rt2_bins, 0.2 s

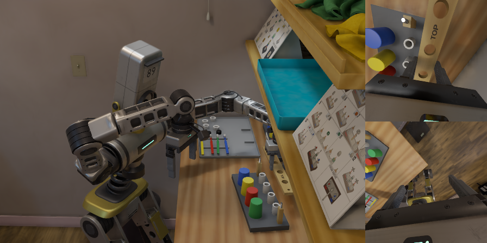R 367 -167 1230, 0 0 -100, 0 -100 0, 110. L 498 382 956, 0 1 -100, 81 58 1, 43. Base. Camera 936 -1092 1932, -47 76 -46, 85 52 -1

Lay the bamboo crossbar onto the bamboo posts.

0 128 128 128 128 128 128 0 132 98 143 127 128 130 169 128 128 128
